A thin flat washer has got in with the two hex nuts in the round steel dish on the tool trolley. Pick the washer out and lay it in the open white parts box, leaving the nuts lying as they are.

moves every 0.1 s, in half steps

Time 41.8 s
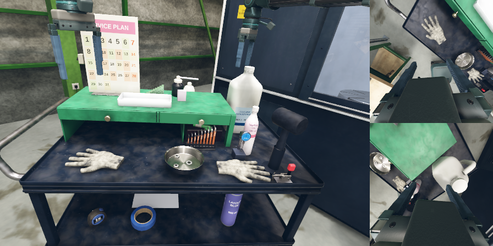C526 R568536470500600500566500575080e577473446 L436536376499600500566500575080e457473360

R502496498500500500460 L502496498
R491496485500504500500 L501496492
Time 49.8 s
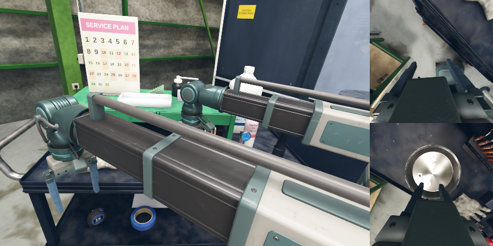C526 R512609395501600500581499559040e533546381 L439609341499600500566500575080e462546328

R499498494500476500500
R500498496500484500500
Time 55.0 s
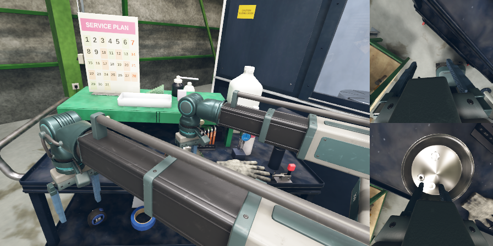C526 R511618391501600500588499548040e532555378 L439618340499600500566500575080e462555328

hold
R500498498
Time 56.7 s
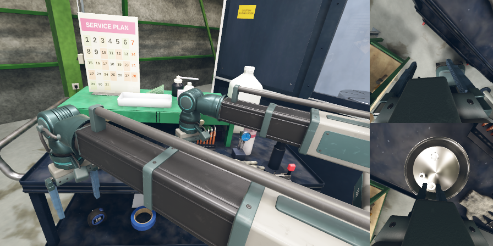C526 R511613391501600500588499548023e532552378 L439613340499600500566500575080e462552327

R502448498e500456500 L502446500e500456502
R502440500e500454500 L502438500e500454502
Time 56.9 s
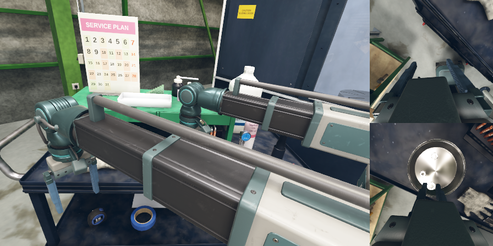C526 R511608391501600500588499548023e532547378 L439608340499600500566500575080e461547328

R502440500e500454500 L502440500e500454500
R502438500e500456500 L502438500e500456500
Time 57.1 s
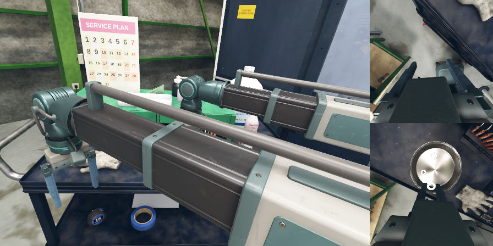C526 R511603391501600500588499548023e532542378 L439603340499600500566500575080e462542328

R502438500e500456500 L502436500e500456500
R502438500e500456500 L502438498e500456500
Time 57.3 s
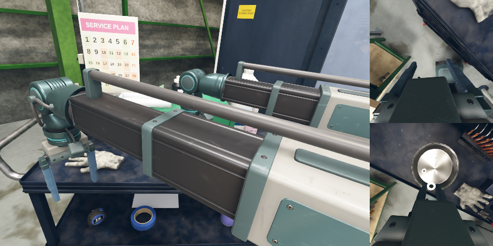C526 R511598391501600500588499548023e532537378 L439598341499600500566500575080e462537328

R502438500e500456500 L502438498e500456500
R502440498e500456500 L502440500e500456500
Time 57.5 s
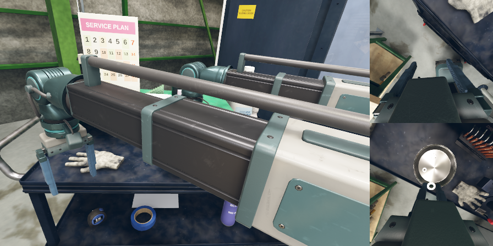C526 R511593391501600500588499548023e532532378 L439593340499600500566500575080e462532327

R502438498e500456500 L502438500e500456500
R502438500e500456500 L502438500e500456500
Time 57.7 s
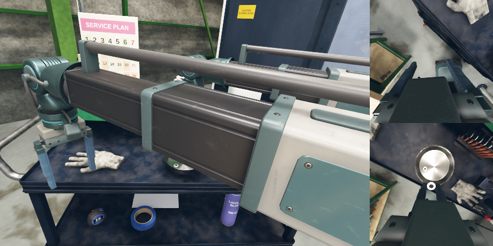C526 R511588391501600500588499548023e532527378 L439588341499600500566500575080e462527328

R502438500e500456500 L502438498e500456500
R502438500e500454500 L502438498e500454500
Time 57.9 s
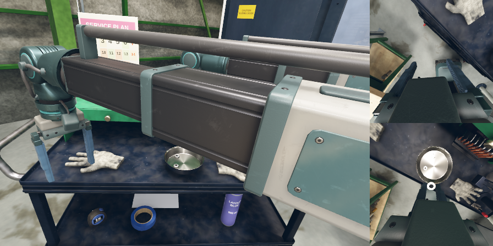C526 R511583391501600500588499548023e532522378 L439583340499600500566500575080e462522328

R502440498e500454500 L502440500e500454500
R502438498e500456500 L502438500e498456502
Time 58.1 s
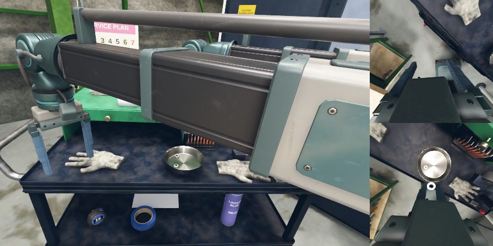C526 R511580391501600500588499548023e532517378 L439580340499600500566500575080e462517327

R502440500e500456500 L502438500e500456500
R502442500e500454500 L502442498e500454500
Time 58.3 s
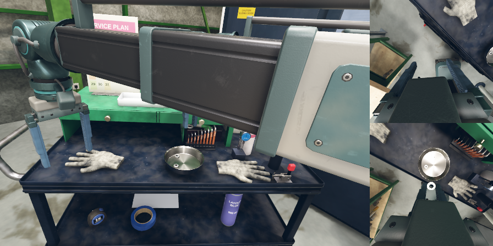C526 R511575391501600500588499548023e532512378 L439575340499600500566500575080e462512328

R502450500e500454500 L502450498e500454500
R502462498e500466500 L502462500e500466500
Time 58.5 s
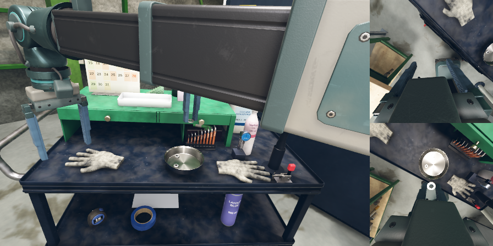C526 R511569391501600500588499548023e532507378 L439569340499600500566500575080e462507327

R502480498e500482500 L502480500e498482502
hold
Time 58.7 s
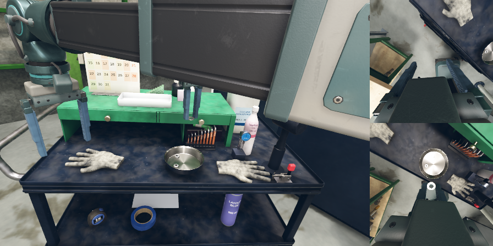C526 R511567391501600500588499548023e532505378 L439567340499600500566500575080e462505328

hold
R484498521500504500500
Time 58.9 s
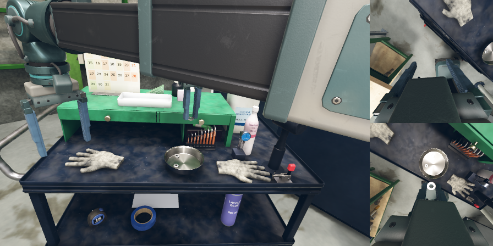C526 R511568391501600500588499548023e532505378 L439568340499600500566500575080e462505328

R466496547500510500500
R448496571500514500500
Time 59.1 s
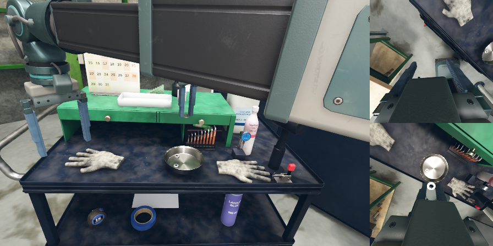C526 R506568397501600500590499544023e528505382 L439568340499600500566500575080e462505328

R439496583500516502500
R433496590502518502500
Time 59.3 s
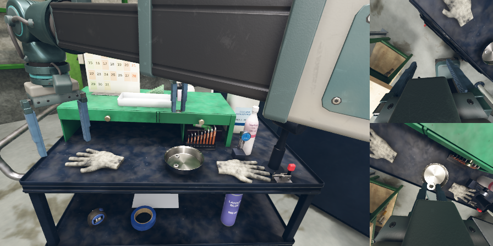C526 R499568407501600500592500539023e521505390 L439568341499600500566500575080e462505328

R433496590502518500500
R433496590500518500500
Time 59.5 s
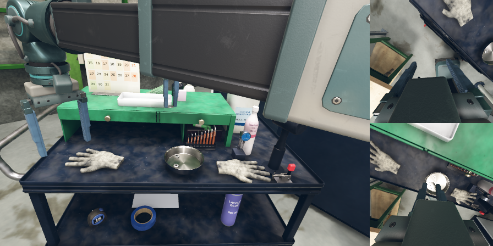C526 R493568414501600500594499534023e514505399 L439568340499600500566500575080e462505327

R433496590500518500500
R433496590502518502500
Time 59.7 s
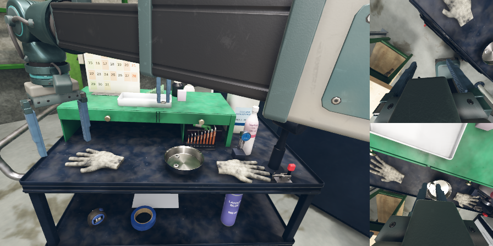C526 R486568424501600499596499528023e506505409 L439568340499600500566500575080e462505327

R433496590502518502500
R433496588500518500500
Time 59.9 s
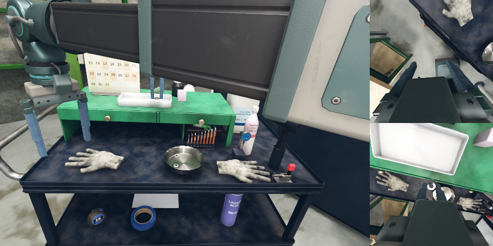C526 R479568433501600500598499521023e499505418 L439568340499600500566500575080e462505327

R435496586500518500500
R444496577502514502500
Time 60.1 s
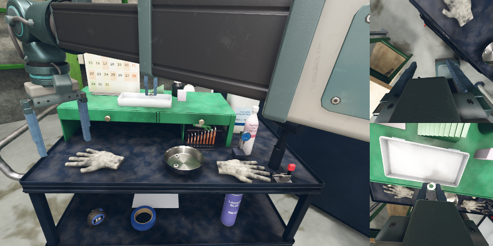C526 R470568445501600500599499513023e491505427 L439568341499600500566500575080e462505327

R455496562502512502500
R468494543500508500500
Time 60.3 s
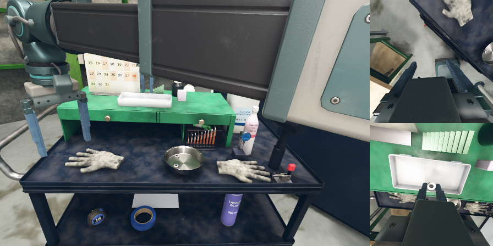C526 R465568451501600500600499509023e486505433 L439568340499600500566500575080e462505327

R480494526500506500500
R491494513
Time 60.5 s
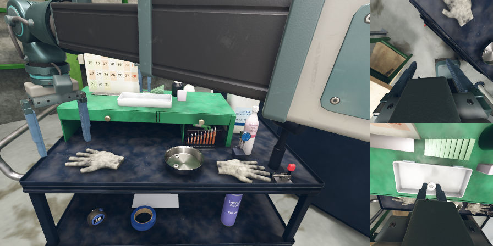C526 R463568454501600500600499507023e483505437 L439568341499600500566500575080e462505327

hold
hold
hold
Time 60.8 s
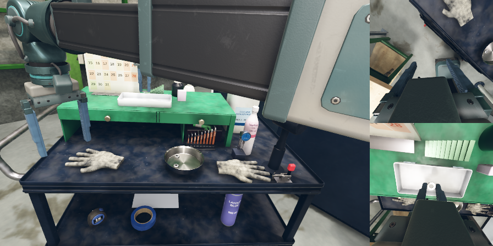C526 R463568454501600500600499507023e483505437 L439568340499600500566500575080e462505327

R502496498
R502506498e498510502 L502506500e498510502
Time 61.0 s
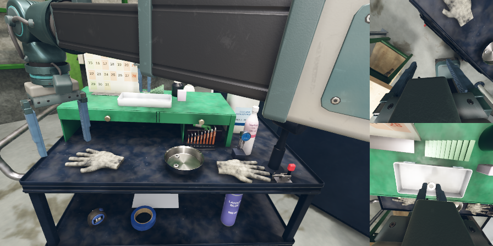C526 R463568454501600500600499507023e483505437 L439568340499600500566500575080e462505327

R502522498e498526502 L502522500e498526502
R502538500e498540502 L502538500e498540502
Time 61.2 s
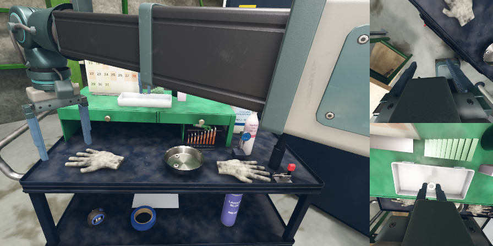C526 R463571454501600500600499507023e483507437 L439571341499600500566500575080e462507328

R502544500e498546502 L502544498e498546500
R502540500e498544502 L502540498e498544500
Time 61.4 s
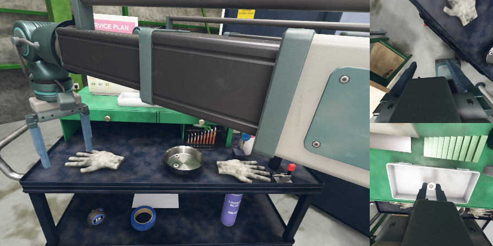C526 R463576454501600500600499507023e483512437 L439576340499600500566500575080e462512327

R502526498e498532502 L502526498e498532500
hold
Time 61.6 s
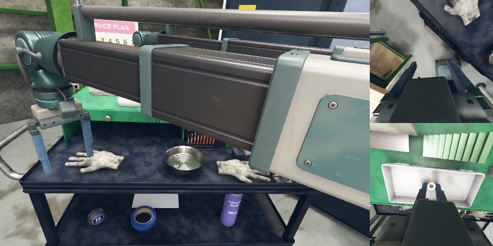C526 R463579454501600500600499507023e483516437 L439579340499600500566500575080e462516327

hold
L502494500
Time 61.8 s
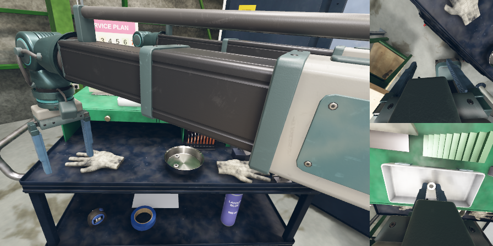C526 R463579454501600500600499507023e483516437 L439579340499600500566500575080e462516327

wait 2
R502496500
R502498500 L502498498
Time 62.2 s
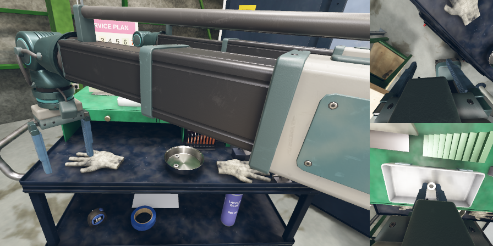C526 R463579454501600500600499507023e483516437 L439579341499600500566500575080e462516328

R502500500 L502500498
R502502500 L502502498
